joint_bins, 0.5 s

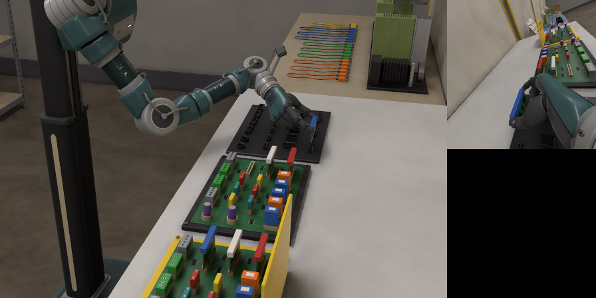R joints 33 -2 -49 82 -43 -97 147, 639 -4 85, 86 1 -52, 1 -100 1, 48, tips 15 4 124, 15 89 125, 7 45 63, -10 43 56, -22 42 51. Torso joints 770. Base. Camera 791 -1431 697, -24 87 -44, 96 26 0

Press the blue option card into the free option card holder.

125 130 128 129 128 133 135 88 128 128 128 128 128 128 128 128 128 128 128 128 128 128 128 128 128 128 128
